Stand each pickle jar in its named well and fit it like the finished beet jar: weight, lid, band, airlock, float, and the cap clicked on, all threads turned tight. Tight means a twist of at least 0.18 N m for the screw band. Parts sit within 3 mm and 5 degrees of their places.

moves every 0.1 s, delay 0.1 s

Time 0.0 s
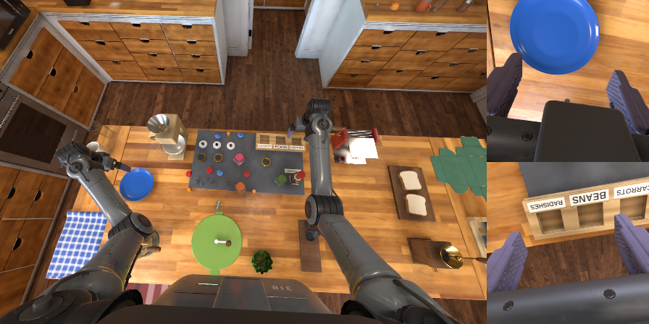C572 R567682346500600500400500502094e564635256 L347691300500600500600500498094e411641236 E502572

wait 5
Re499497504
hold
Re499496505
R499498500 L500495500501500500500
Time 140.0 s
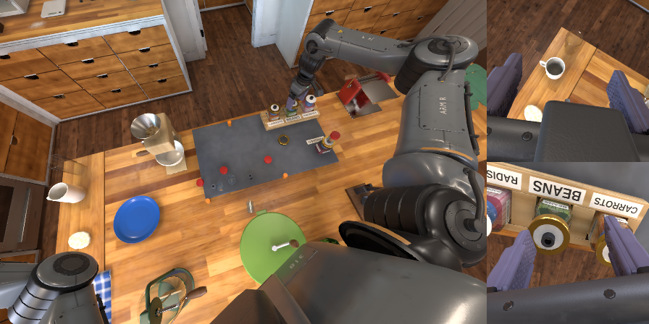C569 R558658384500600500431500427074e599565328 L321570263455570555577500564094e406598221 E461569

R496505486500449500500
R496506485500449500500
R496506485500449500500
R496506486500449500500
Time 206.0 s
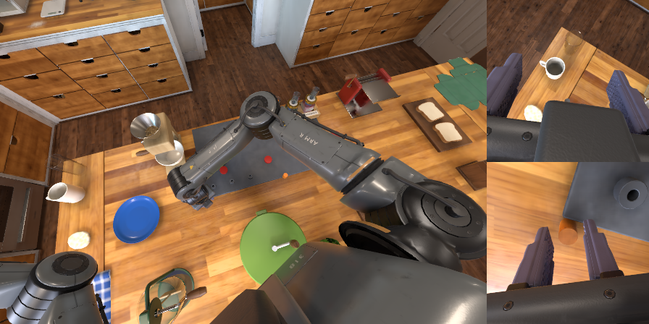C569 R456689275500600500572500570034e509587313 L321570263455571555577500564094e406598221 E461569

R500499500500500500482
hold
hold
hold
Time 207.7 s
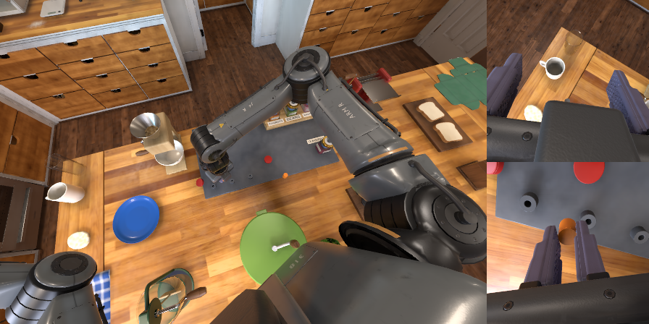C569 R477669299499600500572500570019e533572330 L321569263455570555577500564094e405598221 E461569

R533488538
R534487538
R534487539e545487505
R533488538e542487502
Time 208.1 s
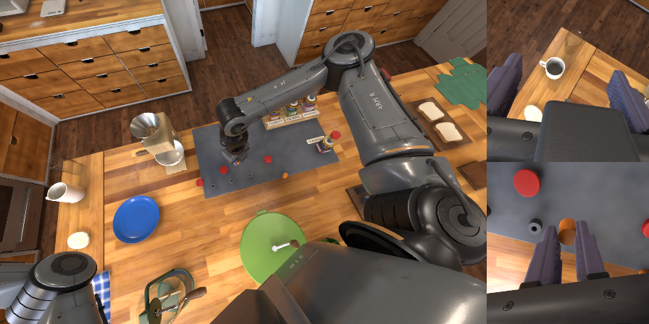C569 R492664316499600500572500570019e554567335 L321569263455571555577500564094e405598221 E461569

R533487538
R533487539
R533488539
R533487538
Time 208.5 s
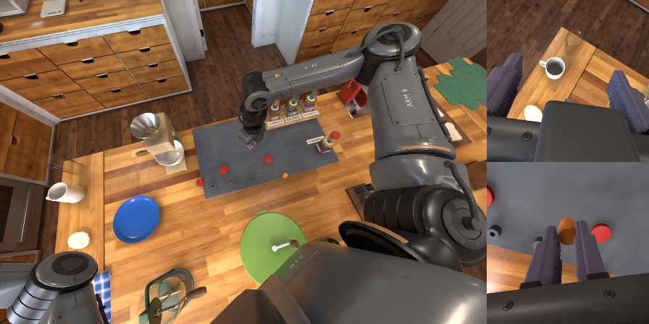C569 R507658333499600500572500570019e573563335 L321570263455570555577500564094e406598221 E461569

R534487538
R533487539e526493493
R533488539e520490493
R533487539e517490493
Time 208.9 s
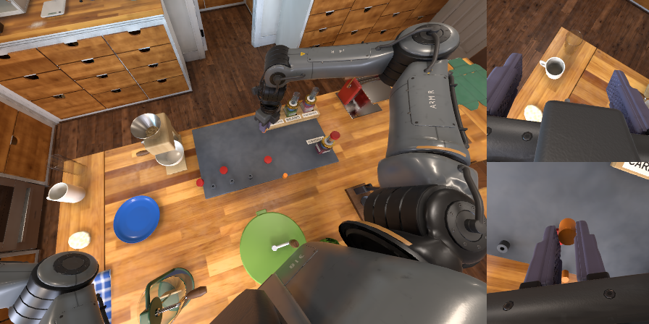C569 R522653350500600500572500570019e588562332 L321570263455570555577500564094e406598221 E461569

R534487538e516493493
R533487538
R533487538
R533487538
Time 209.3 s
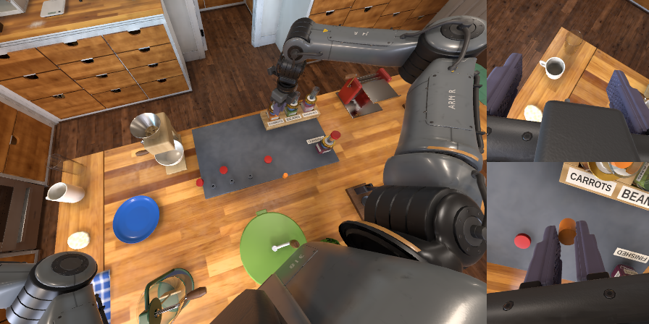C569 R537647367499600500572500570019e595558329 L321570263455570555577500564094e405598221 E461569

R533488539
R533489539500500499500
R532490538
R529493534e488494504
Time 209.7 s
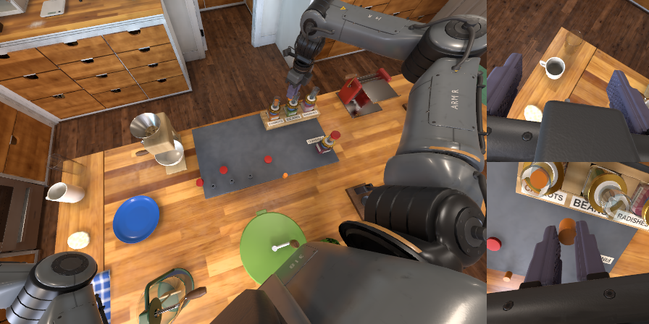C569 R552641385500600500572500570019e596557329 L321570263455570555577500564094e405598221 E461569

R522498525
R513501516
R506502507
hold
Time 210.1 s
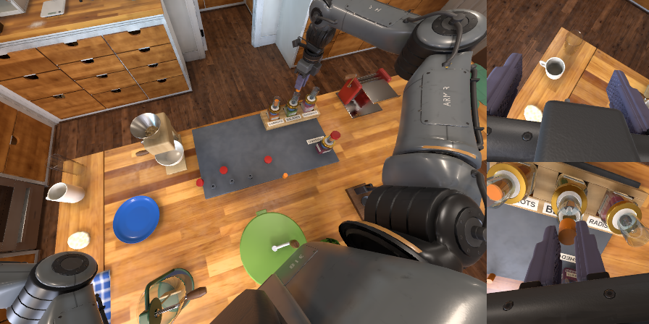C569 R560641394500600500572500570019e591556330 L321570263455570555577500564094e406598221 E461569

hold
hold
R500507499
R501514499
R501519499
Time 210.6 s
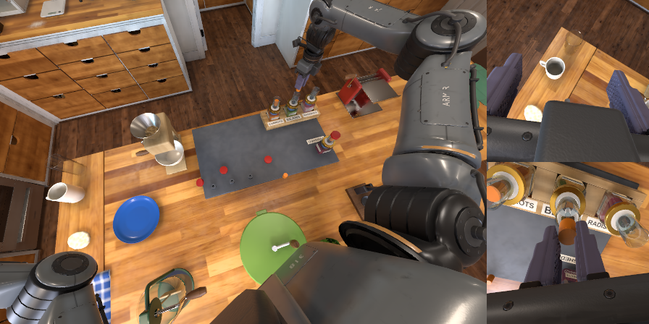C569 R560642395500600500572500570019e591556330 L321570263455570555577500564094e405598221 E461569

R501519499
R500516499
R500512500500500500509
R500507500
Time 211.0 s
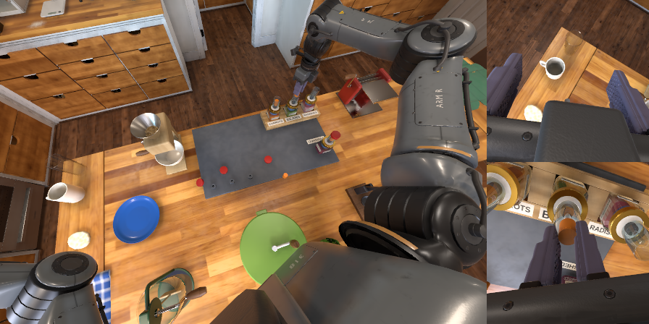C569 R561649394500600500572500570019e591559331 L321570263455571555577500564094e406598221 E461569

hold
hold
hold
hold
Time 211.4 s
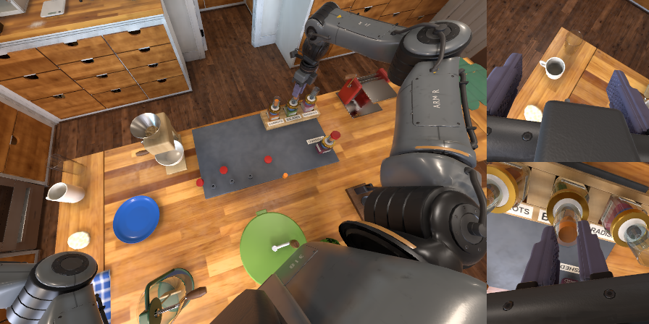C569 R561651394500600500572500570028e591560331 L321570263455571555577500564094e405598221 E461569

R500499500
R500494500
R498489497500500500506
R494490487
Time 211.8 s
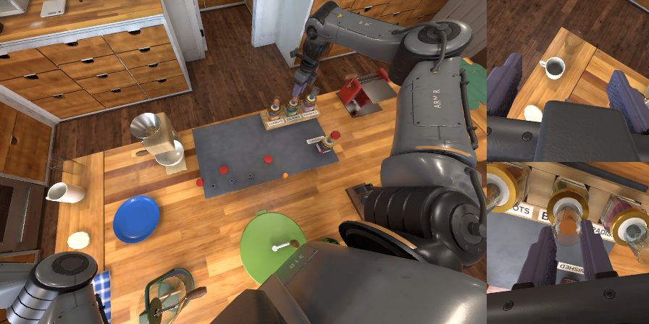C569 R561650394500600500572500570028e591560331 L321570263455571555577500564094e406598221 E461569

R489495476
R484505466
R480513459
R479518456
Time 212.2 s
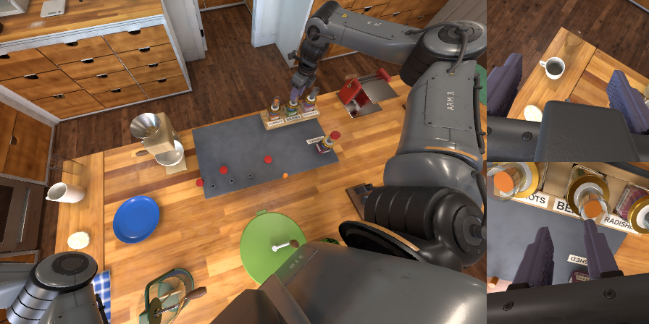C569 R556648384500600500572500570034e598559328 L321570263455571555577500564094e405598221 E461569

R479519456
R481519456e509503496
R482518455
R484517454
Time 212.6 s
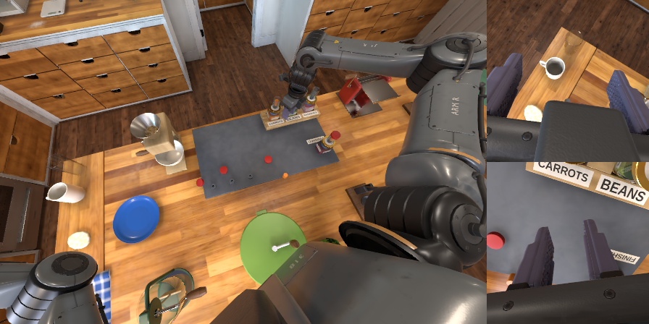C569 R546658362500600500572499570034e603563326 L321570263455571555577500564094e405598221 E461569

R487517453
R491516452
R494514451
R498512450
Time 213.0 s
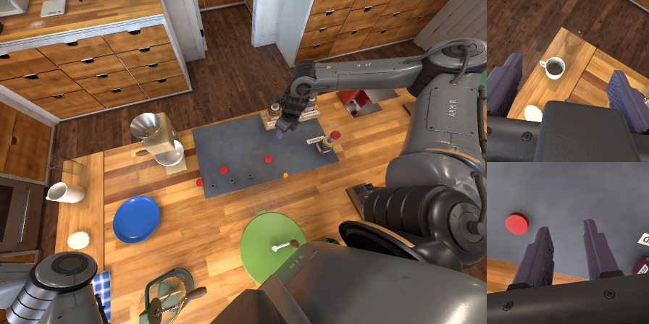C569 R541664344501600500572499570034e605565325 L321570263455571555577500564094e405598221 E461569

R502511450
R508509450e508504497
R511508451
R512510456
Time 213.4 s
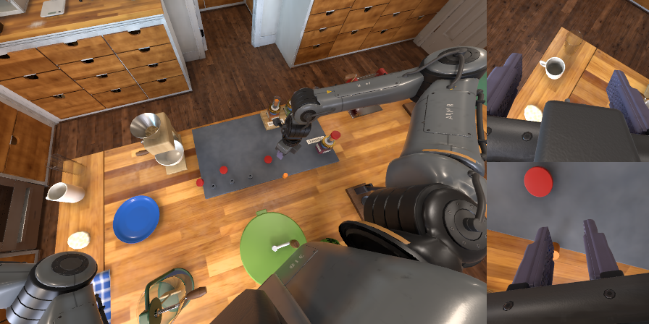C569 R542669321501600500572500570034e607567324 L321570263455571555577500564094e406598221 E461569

R513514462
R509515476e505513496
R504514489e502512498
R501509497e500506500
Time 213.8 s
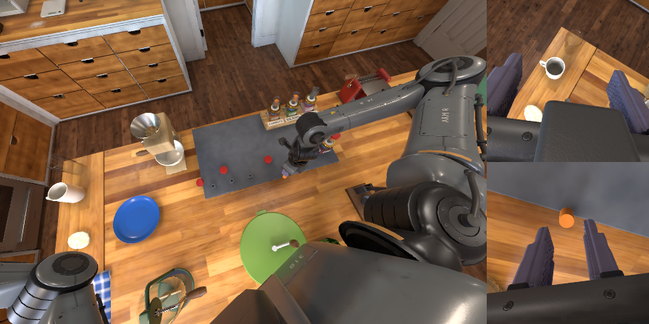C569 R547675305500600500572500570034e610572322 L321570263455571555577500564094e406598221 E461569

hold
hold
R500500500
R500501500
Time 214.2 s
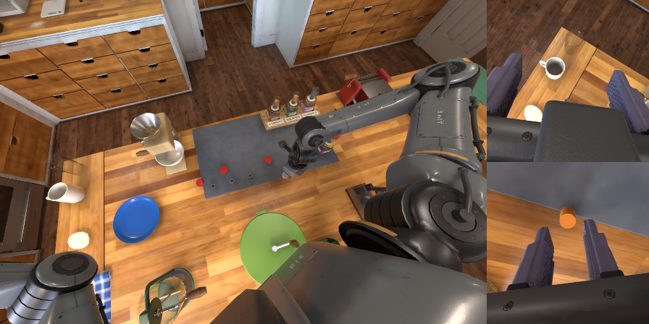C569 R547677304500600500572500570034e610573322 L321570263455571555577500564094e406598221 E461569

R500504500
R500509500
R500515500
R500519500
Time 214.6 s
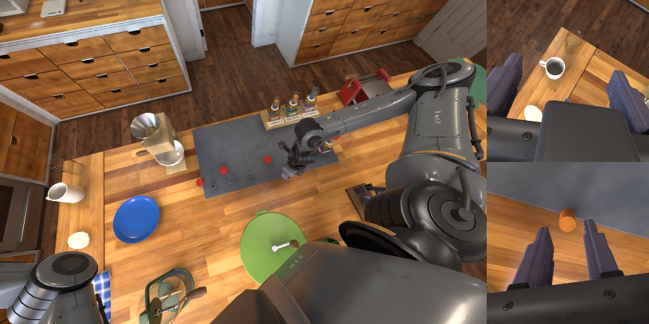C569 R547680304500600500572500570034e609574322 L321570263455571555577500564094e406598221 E461569

R500517500
R501511500
R500505500
hold
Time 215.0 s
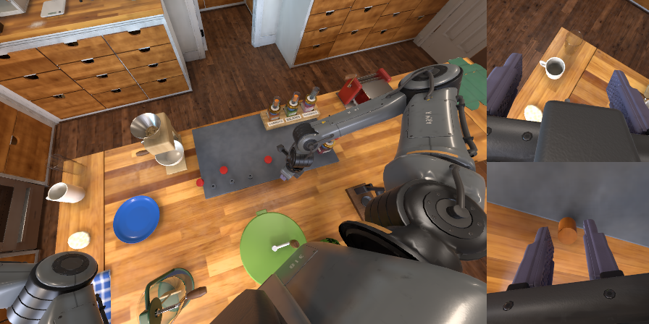C569 R547686304500600500572500570034e607577324 L321570263455571555577500564094e406598221 E461569

R500500500
R500500500500500500482
hold
hold
hold
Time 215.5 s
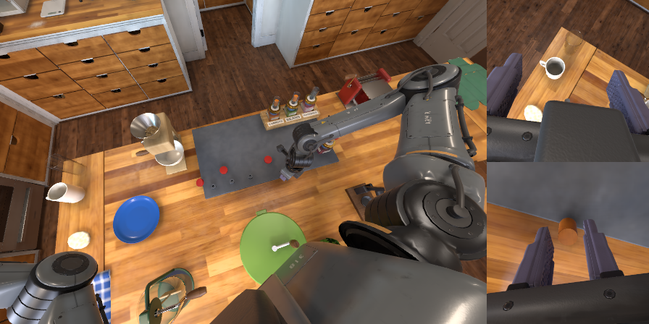C569 R547687304500600500572500570032e606577324 L321570263455571555577500564094e406598221 E461569

hold
hold
R500499500
R500493500
R500486502
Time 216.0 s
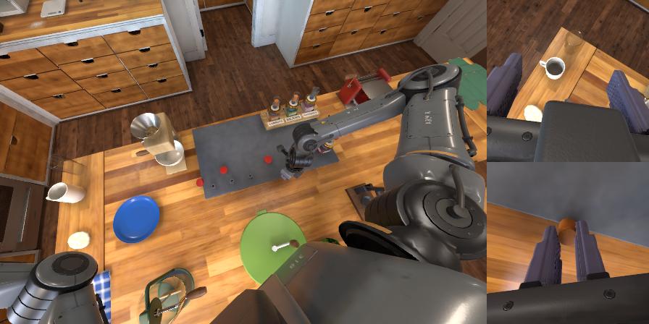C569 R547685304500600500572500570019e607576323 L321570263455571555577500564094e406598221 E461569

R497477509500501500500
R494471518500503500500
R490475531500504500500
R487482541500506500500
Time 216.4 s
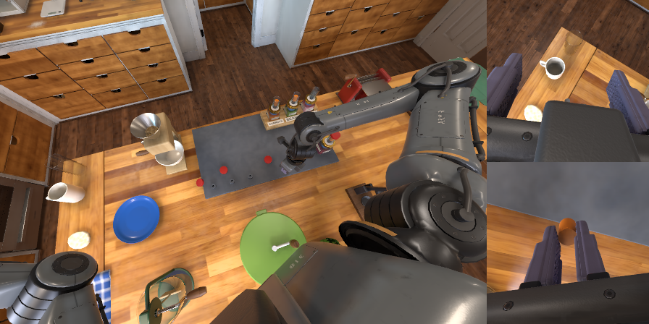C569 R545675310500600500574500568019e609573322 L321570263455571555577500564094e406598221 E461569

R489486546500506500500
R493487548500506500500e494492504
R499486548500506500500e496491503
R504485548501506500500
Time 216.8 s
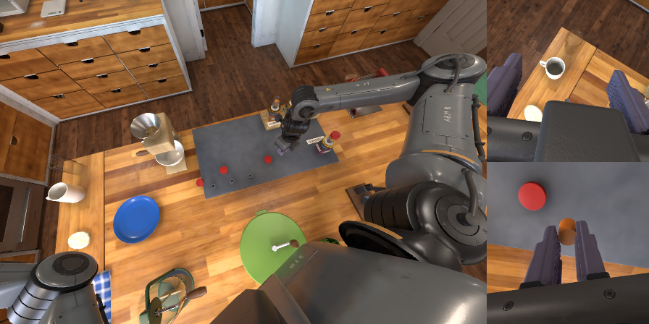C569 R541669331500600499580500560019e608570324 L321570263455571555577500564094e406598221 E461569

R510485546501505500500
R515484544500504500500
R519483543500504500500
R522483542500504499500
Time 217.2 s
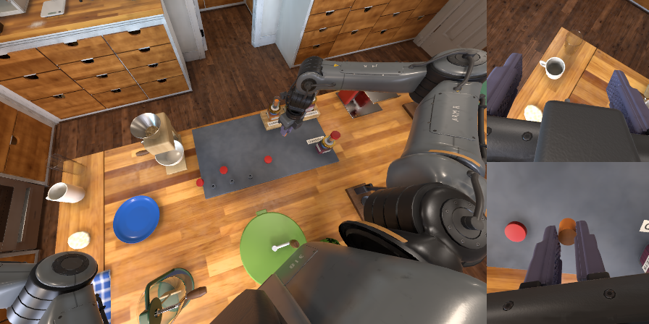C569 R547661353499600500585501553019e609567323 L321570263455570555577500564094e406598221 E461569

R525483540501504499500
R527482538501504500500
R529482537500503500500
R530483537500503499500
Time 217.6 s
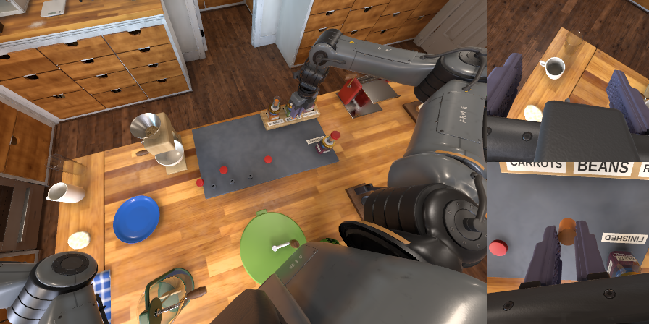C569 R558654369500600500587501549019e610566322 L321570263455571555577500564094e406598221 E461569

R529483537500503499500e494493504
R529483536500503500500e491490505
R530482537501503500500e486487507
R530482536501503499500
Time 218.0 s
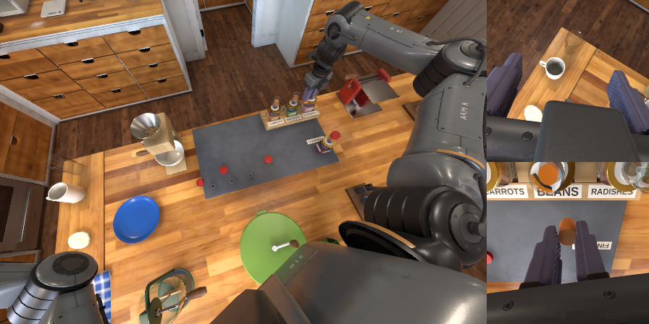C569 R571646385499600499589501545019e607563324 L321570263455570555577500564094e406598221 E461569

R528484535501503499500
R525490531
R518497523500502500500
R511501513
